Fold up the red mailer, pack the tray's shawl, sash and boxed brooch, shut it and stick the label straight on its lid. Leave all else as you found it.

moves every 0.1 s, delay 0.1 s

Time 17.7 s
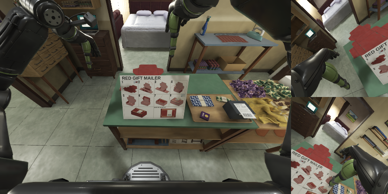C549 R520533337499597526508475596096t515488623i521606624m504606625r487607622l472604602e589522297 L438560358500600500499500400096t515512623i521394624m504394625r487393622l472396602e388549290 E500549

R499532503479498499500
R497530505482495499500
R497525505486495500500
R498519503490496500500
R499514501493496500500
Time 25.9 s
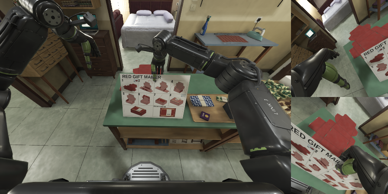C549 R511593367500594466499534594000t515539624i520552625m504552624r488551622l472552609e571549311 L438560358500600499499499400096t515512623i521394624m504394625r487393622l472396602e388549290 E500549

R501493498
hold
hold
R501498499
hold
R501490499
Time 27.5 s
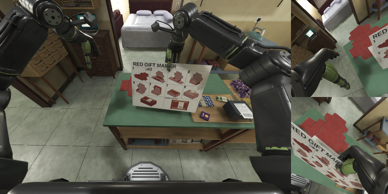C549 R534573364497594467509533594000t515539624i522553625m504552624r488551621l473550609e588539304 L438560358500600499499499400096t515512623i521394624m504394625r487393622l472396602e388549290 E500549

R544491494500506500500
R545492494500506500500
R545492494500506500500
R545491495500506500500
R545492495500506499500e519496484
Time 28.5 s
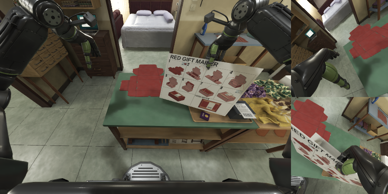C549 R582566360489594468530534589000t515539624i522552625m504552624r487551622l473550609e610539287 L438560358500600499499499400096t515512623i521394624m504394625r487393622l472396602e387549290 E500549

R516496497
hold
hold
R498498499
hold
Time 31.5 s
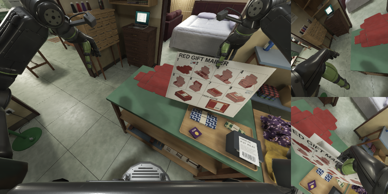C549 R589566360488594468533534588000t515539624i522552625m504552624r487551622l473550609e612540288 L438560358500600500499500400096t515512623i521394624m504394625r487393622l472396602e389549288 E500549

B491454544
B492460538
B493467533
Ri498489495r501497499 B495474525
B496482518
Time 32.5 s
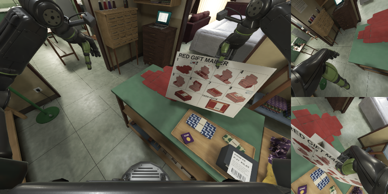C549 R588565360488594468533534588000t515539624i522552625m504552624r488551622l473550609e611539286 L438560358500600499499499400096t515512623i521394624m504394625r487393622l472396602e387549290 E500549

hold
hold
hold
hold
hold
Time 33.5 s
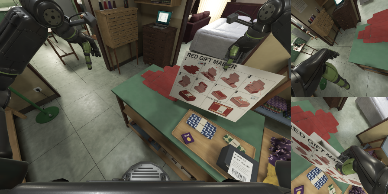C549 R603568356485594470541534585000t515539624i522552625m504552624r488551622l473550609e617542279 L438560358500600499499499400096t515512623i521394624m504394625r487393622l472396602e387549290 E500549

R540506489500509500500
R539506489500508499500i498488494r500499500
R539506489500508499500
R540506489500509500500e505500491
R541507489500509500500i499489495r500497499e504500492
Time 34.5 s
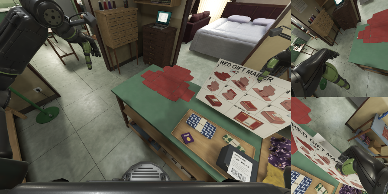C549 R643579346477594475564534569000t515539624i519553624m504552624r488549622l473550609e624546269 L438560358500600500499500400096t515512623i521394624m504394625r487393622l472396602e387549290 E500549

R507516493
R504509495
R501501498
hold
hold
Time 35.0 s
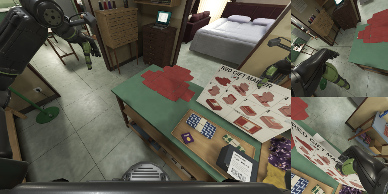C549 R647585345477594475563534569000t515539624i519553624m504552624r487550622l473550609e625548267 L438560358500600499499499400096t515512623i521394624m504394625r487393622l472396602e387549290 E500549

hold
hold
R498497499
R497497499
hold
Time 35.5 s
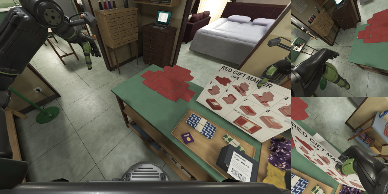C549 R646585345477594475563534569000t515539624i519553624m504552624r487550622l473550609e625548267 L438560358500600499499499400096t515512623i521394624m504394625r487393622l472396602e387549290 E500549

Rm501498499r500499500
hold
hold
R495500494500499500500
R490502490500497500500m500499500r500499499
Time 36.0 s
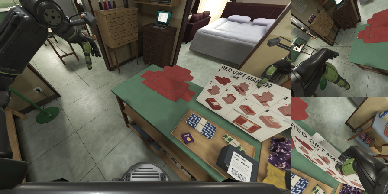C549 R646585345477594475563534569000t515539624i519552624m505552624r487550623l473550609e625548266 L438560358500600499499499400096t515512623i521394624m504394625r487393622l472396602e387549290 E500549

R489503488500497500500
R490502489500497500500
R497503497
R505505506
R509507510
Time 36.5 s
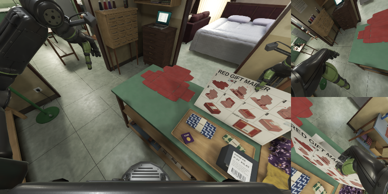C549 R643588342478594474560534572000t514539624i519553624m505553625r487551622l473550609e627550263 L438560358500600500499500400096t515512623i521394624m504394625r487393622l472396602e387549291 E500549

R509507511m500498499r501497499
R509506509
R508508509500500500500
R508509508499501501500
R507509508
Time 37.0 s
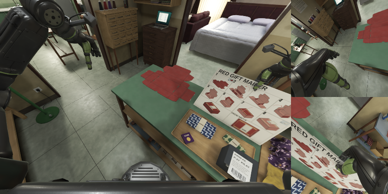C549 R649593347477594473560535572000t514539624i519553624m505553625r487550622l473550609e623550271 L438560358500600500499500400096t515512623i521394624m504394625r487393622l472396602e387549290 E500549

R504504505
R501500501
hold
hold
R499499498t501509497i500494498r500499499
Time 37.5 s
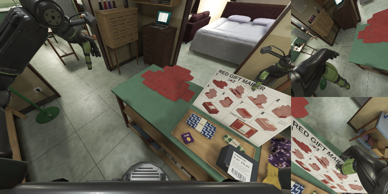C549 R650595349476593473560536571000t514540624i519553624m505553625r487550623l472551609e622551273 L438560358500600499499499400096t515512623i521394624m504394625r487393622l472396602e387549290 E500549

Rt500499500i500499500m500499500r500499500
Rt500498500i500502500m500502500r500502500l500502500
Rt500496500i500504500m500505500r500504500l500503500
Rt500490500i500512500m500512500r500518501l500515500
Rt500481500i500518500m500518500r500521500l499521501
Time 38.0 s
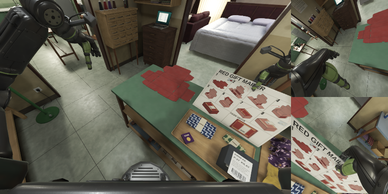C549 R650595349477593473560536571009t514534624i519558625m505558625r487557623l472556609e622551273 L438560358500600499499499400096t515512623i521394624m504394625r487393622l472396602e387549290 E500549

Rt501485500i501516500m500516500r501514499
Rr501508498l500510500
Rr500504499l501506499
Ri501501501m499501501
hold
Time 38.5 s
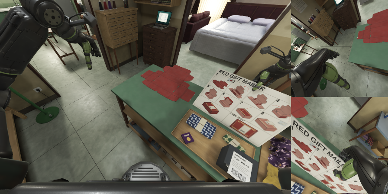C549 R651595349477593473560536571040t515519624i520574625m505574625r488574621l473576609e622551273 L438560358500600499499499400096t515512623i521394624m504394625r487393622l472396602e387549290 E500549

hold
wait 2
R500493500501501499500
R503483503503501497500
R504476506504500496500
R505475506504500496500
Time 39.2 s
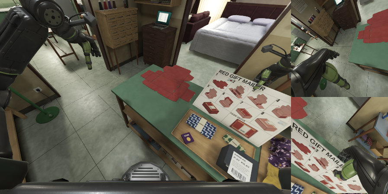C549 R652591351479595475562532572040t515519624i521574626m504574626r487574621l473577609e621549274 L438560358500600499499499400096t515512623i521394624m504394625r487393622l472396602e387549290 E500549

R502475503505500496500
R499475499506500495500
R497476495507500494500e509495481
R496475494508500494500
R490477489507498494500
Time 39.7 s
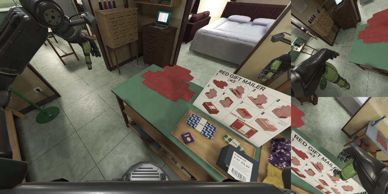C549 R653578352488598486564519574040t515519624i521574626m504574626r487574621l473577609e624545267 L438560358500600499499499400096t515512623i521394624m504394625r487393622l472396602e387549290 E500549

R482480482507495494500
R476484475507494495500
R474485472507493495500
R468487477507491496500
R457491487507489498500
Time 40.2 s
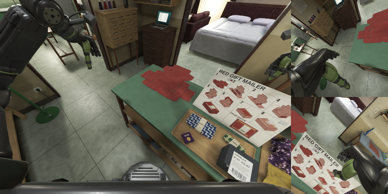C549 R643569342500600499558501582040t515519624i521574626m504574626r487574621l473577609e631548249 L438559358500600499499499400096t515512623i521394624m504394625r487393622l472396602e387549291 E500549

R450495495506488499500
R448496497506487499500
R448496496506486499500
R448495495506487499500
R448495496507487499500
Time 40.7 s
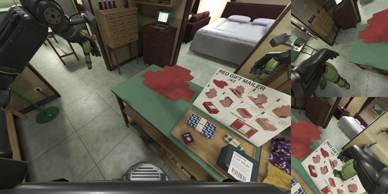C549 R617567339502599512537489592040t515519624i521574626m504574626r487574621l473577609e632550243 L438560359500600499499499400096t515512623i521394624m504394625r487393622l472396602e388549291 E500549

R448496496507487498500
R449496496506487498500
R449495497506487499500e498496508
R449495497506487499500e498494510
R449496496507487499500
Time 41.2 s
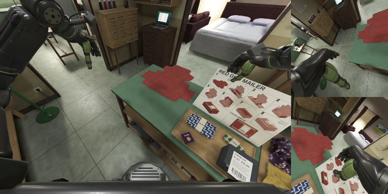C549 R590565339501597524513476596040t515519624i521574626m504574626r487574621l473577609e631549247 L438560359500600500499500400096t515512623i521394624m504394625r487393622l472396602e388549291 E500549

R450497496507487499500
R449496496506487499500
R461496496504490499500
R481498498502495499500
hold
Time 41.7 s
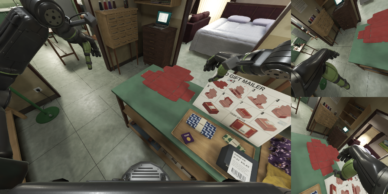C549 R566564337497594534492466594040t515519624i521574626m504574626r487574621l473577609e630548255 L438560358500600499499499400096t515512623i521394624m504394625r487393622l472396602e388549290 E500549

hold
hold
hold
hold
R501499499
hold
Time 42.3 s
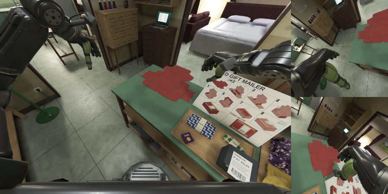C549 R566564338497594534492466594040t515519624i521574626m504574626r487574621l473577609e630548254 L438560358500600500499500400096t515512623i521394624m504394625r487393622l472396602e388549291 E500549

hold
R500499499
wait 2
R500503499e500504499 L500504499e500504501
R500511499e500512500 L500511499e500512501
R500519498e500519500 L499519498e500520500
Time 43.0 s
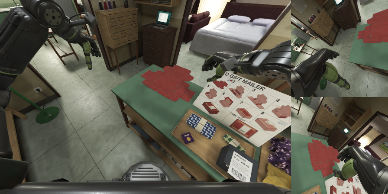C549 R566564338497594534492466594040t515519624i521574626m504574626r487574621l473577609e630548254 L438560358500600499499499400096t515512623i521394624m504394625r487393622l472396602e388550290 E500549

R499524499e500522499 L499523498e499523500
R499525499e500523499 L499525499e500525500
R499523499e500524500 L500523499e501524501
R500521499e500524500 L500522499e501523501
R500520499e500523500 L500521499e501522501
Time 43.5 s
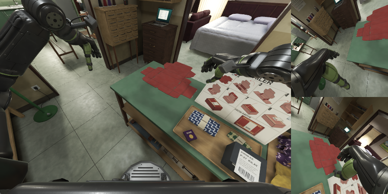C549 R566565338497594534492466594040t515519624i521574626m504574626r487574621l473577609e630549254 L438562358500600499499499400096t515512623i521394624m504394625r487393622l472396602e387551290 E500549

R499518499e500522501 L500518499e501521501
R499511499e500517502 L500511499e502515502
hold
R500499499
hold
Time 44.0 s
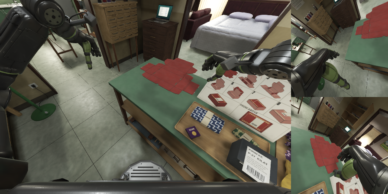C549 R566563338497594534492466594040t515519624i521574626m504574626r487574621l473577609e630547255 L438560359500600499499499400096t515512623i521394624m504394625r487393622l472396602e388549291 E500549

hold
hold
B500501499
B502506494
B506514486
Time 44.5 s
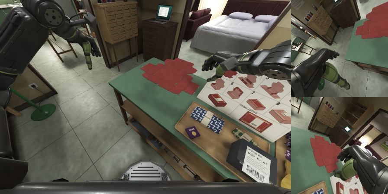C549 R566564338497594534492466594040t515519624i521574626m504574626r487574621l473577609e629547255 L438560359499600500499500400096t515512623i521394624m504394625r487393622l472396602e387549291 E500549

B510523478
B513531470
B516538463
B519544456
B522549451
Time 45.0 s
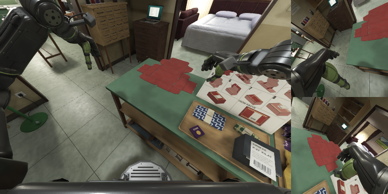C549 R566564338497594534492466594040t515519624i521574626m504574626r487574621l473577609e629547255 L438560359500600500499500400096t515512623i521394624m504394625r487393622l472396602e387550291 E500549

B525554447
B527558442
B528561439
B529563437
B530564437
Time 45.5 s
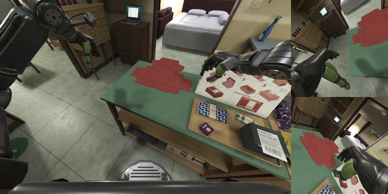C549 R566564338497594534492466594040t515519624i521574626m504574626r487574621l473577609e630547255 L438560359500600499499499400096t515512623i521394624m504394625r487393622l472396602e388549291 E500549

B530564436
B529562437
R500500500 B527559440
B526557443
B524553448
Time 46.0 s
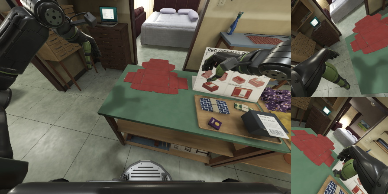C549 R566564338498594534492466594040t515519624i521574626m504574626r487574621l473577609e630547255 L438560359500600499499499400096t515512623i521394624m504394625r487393622l472396602e388549291 E500549

B521548452
B518541459
B515534466
B512528473
B508520480
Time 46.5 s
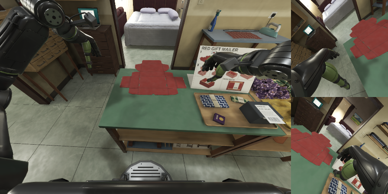C549 R566564338498594534492466594040t515519624i521574626m504574626r487574621l473577609e631548254 L439560358500600499499499400096t515512623i521394624m504394625r487393622l472396602e389549291 E500549

B505512488
hold
hold
hold
hold
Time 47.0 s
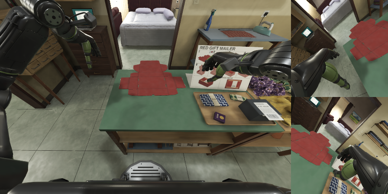C549 R566564338497594534492466594040t515519624i521574626m504574626r487574621l473577609e629547254 L438560358500600500499500400096t515512623i521394624m504394625r487393622l472396602e387549291 E500549

hold
hold
hold
hold
hold
Lt516509496i501492496m500488497r499487495l497494496
